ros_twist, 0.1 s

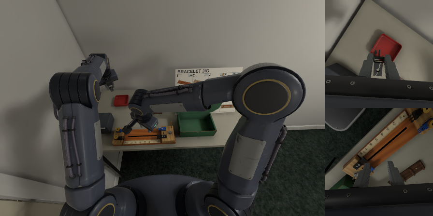R 367 59 166, 16 3 -99, 58 80 12, 36. L 667 290 181, 32 15 -93, 48 -88 2, 23. Base. Head -3 50. Camera 50 -3 688, 64 -3 -77, -5 -100 0

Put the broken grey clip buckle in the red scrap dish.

right_twist: {linear: {x: -0.013, y: -0.270, z: 0.059}, angular: {x: 0.12, y: -0.24, z: -0.56}}
right_gripper: {position: 0.036}
left_twist: {linear: {x: 0.118, y: -0.056, z: -0.179}, angular: {x: 0.01, y: 0.12, z: -0.13}}
left_gripper: {position: 0.000}
cmd_vel: {linear: {x: 0.000, y: 0.000}, angular: {z: 0.00}}
head: {pan: 0.00, tilt: 0.00}
